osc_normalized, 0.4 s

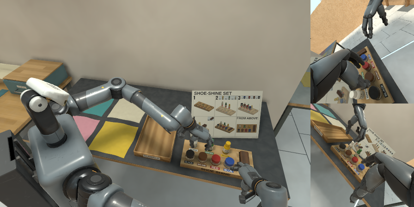R 613 -414 177, 9 15 -98, 51 84 18, 96, tips 17 -13 122, 29 106 123, 6 107 125, -18 107 121. L 598 -187 190, -1 0 -100, -74 67 0, 50, tips 17 -14 124, 27 -80 125, 6 -80 125, -13 -41 66. Base. Camera 106 -562 994, 41 63 -66, 82 -56 -3

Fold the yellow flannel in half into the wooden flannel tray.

[0.007, 0.004, 0.001, 0.000, 0.000, 0.000, -1.00, 0.000, 0.000, 0.000, 0.000, 0.000, 0.000, 0.000, 0.000, 0.000, 0.000, 0.000, 0.000, 0.005, 0.005, 0.000, 0.003, 0.001, 0.007, -0.05, 0.000, 0.000, 0.000, 0.000, 0.000, 0.000, 0.000, 0.000, 0.000, 0.000, 0.000, 0.000, -0.001, 0.000, 0.345]
